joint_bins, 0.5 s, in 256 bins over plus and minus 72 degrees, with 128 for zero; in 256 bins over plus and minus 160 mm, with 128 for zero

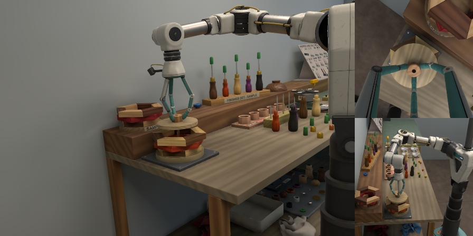R joints 105 29 -105 85 -78 83 -18, 556 -62 158, 0 -1 -100, -31 -95 1, 34, tips 0 -23 199, 21 12 199, -19 12 199. Torso joints 379. Base. Camera 78 956 403, 41 -88 -22, -91 -41 -7

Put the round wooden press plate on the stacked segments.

124 128 127 128 125 125 128 28 128 128 128 128 127 128 128 127 128 128 128 128 128
